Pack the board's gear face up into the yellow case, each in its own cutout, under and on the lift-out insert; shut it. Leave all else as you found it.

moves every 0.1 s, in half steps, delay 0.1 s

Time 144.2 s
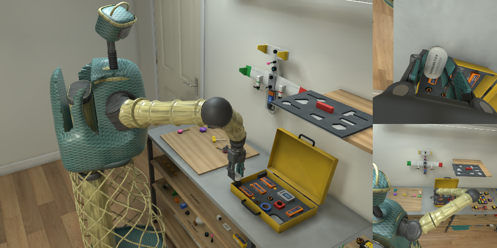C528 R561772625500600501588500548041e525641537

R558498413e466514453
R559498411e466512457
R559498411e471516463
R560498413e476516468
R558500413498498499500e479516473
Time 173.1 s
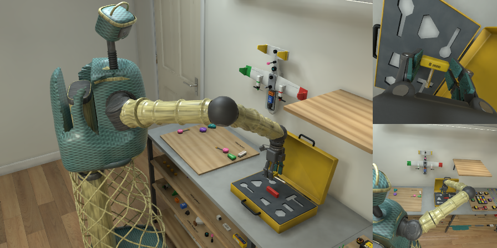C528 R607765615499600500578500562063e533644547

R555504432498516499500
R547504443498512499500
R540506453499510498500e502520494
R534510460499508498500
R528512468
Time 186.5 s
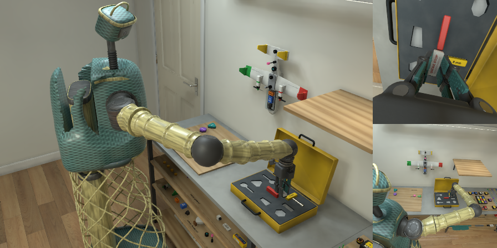C528 R611766584499600500590500544021e517670520

R521512462501490498500e499510498
R516514473501494498500e499514498
R511516482
R507514491
R503510497
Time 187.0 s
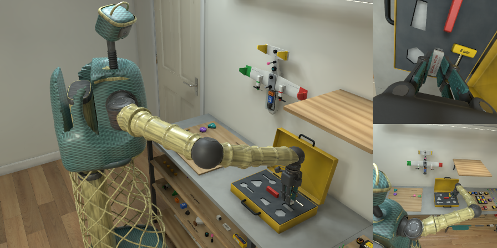C528 R616770576500600500587500550021e517672520

hold
hold
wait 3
R497498503
hold
hold
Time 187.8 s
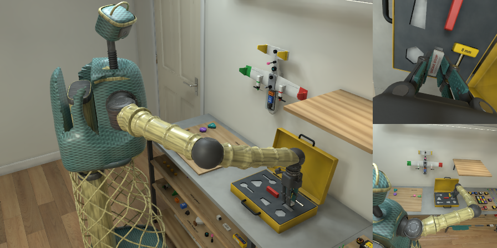C528 R616771575500600500587500549021e517673520

hold
R501502502500498500500
R501506502
R503510503
R504512501
R502514501
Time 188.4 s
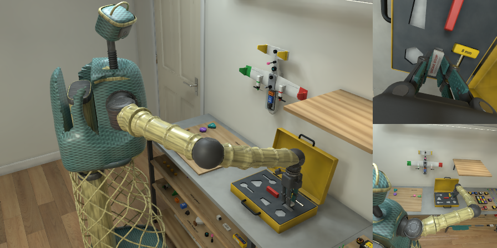C528 R616773576500600500586500550021e518673521

R499518502500498500500
R499520502
R499520502
R499514502
R499510502
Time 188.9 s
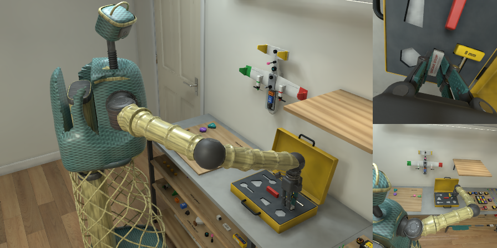C528 R617778576500600500586500551021e519675522

hold
hold
hold
R498498499500500500510
R498500499500500500508
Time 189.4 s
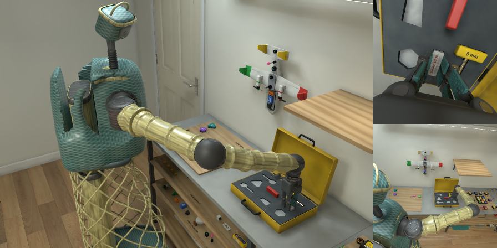C528 R617779576500600500586500551021e519675523

hold
hold
R499486504e497504495
R499468504
R495458511
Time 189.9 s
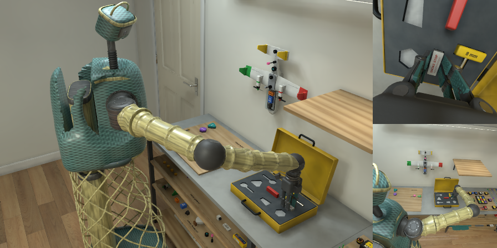C528 R617778576500600500586500551029e519676522

R490458522
R482466541
R477470560498498499500
R468478576499494502500e509488511
R462482589499492502500e513496514
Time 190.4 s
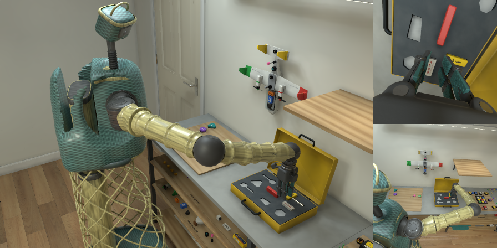C528 R613769586501600500585500552029e518671522

R456490596500494500500
R455494601500494500500
R454498603500492500500e528494533
R455498606502492501500e529500535
R455500606502492501500e532500540
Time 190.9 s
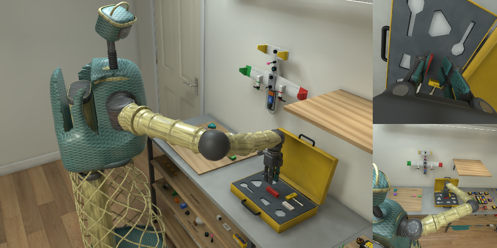C528 R601767612500600499582500558029e524669528

R454500603500492500500e535496545
R454500603500492500500e534498547
R454500605502494501500e535498552
R454500605501494502500e536498556
R456498604502492501500e537498560
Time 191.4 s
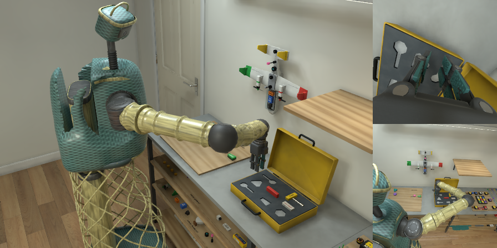C528 R588767640500600500578500563029e533668540

R454500603500492500500e535500560
R455500601500494500500e535500566
R454498603500492500500e536502572
R454498603502492501500e533502574
R454500603502492501500e531498580
